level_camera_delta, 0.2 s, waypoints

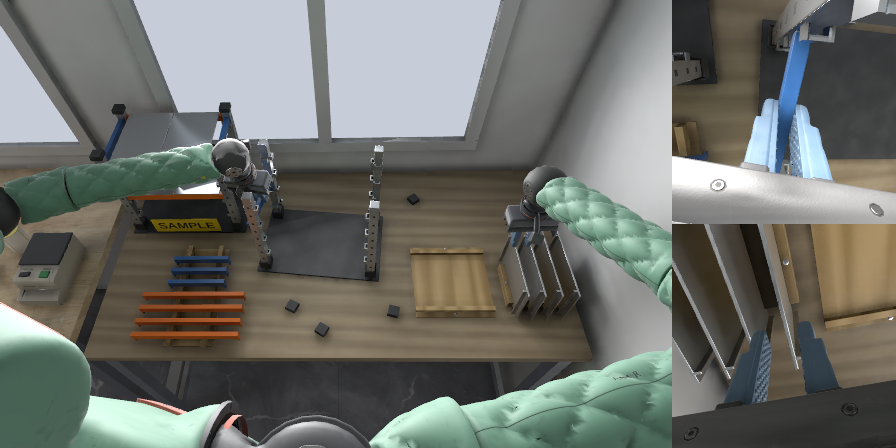R 434 928 616, 6 100 0, -100 6 1, 24. L -233 925 771, 15 96 23, 96 -9 -26, 11. Base. Camera 1107, -2 81 59, 100 3 0

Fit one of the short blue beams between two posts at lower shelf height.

R500500500 L501499504500498500489 B500500500
